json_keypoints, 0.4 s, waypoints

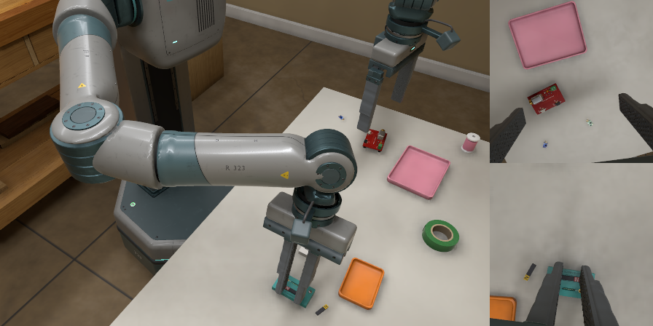R 735 -335 24, 5 -25 -97, -98 -19 0, 24. L 647 64 137, 0 0 -100, 0 -100 0, 128. Camera 919 -642 665, -49 52 -70, 73 69 0
{"right": {"points": [729.1, -305.5, 139.7, 756.3, -331.2, 23.6, 713.4, -339.7, 23.7]}, "left": {"points": [647.3, 63.9, 256.9, 647.3, -9.9, 136.8, 646.9, 138.1, 137.0]}}

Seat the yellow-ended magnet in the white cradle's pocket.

{"right": {"points": [728.9, -304.8, 141.5, 763.6, -329.8, 25.6, 706.0, -341.2, 25.7]}, "left": {"points": [647.1, 63.5, 256.9, 647.2, -10.5, 136.8, 646.9, 137.5, 136.9]}}
